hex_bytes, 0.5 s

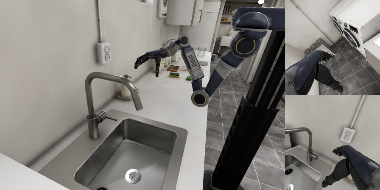R 33 249 765, -36 86 -37, -93 -29 22, 96, tips 15 -12 123, 21 106 124, 4 106 125, -13 107 122, -28 104 102. L 485 132 251, 0 100 0, 38 0 93, 96, tips 15 12 123, 21 -106 124, 4 -106 125, -13 -107 122, -28 -104 102. Camera 705, 2 46 89, 100 -4 0

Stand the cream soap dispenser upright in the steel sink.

41792386E650879C0C000800800800800800800800800800800800800800800800800800800800800800000800800800800800800800800800800800800800800800
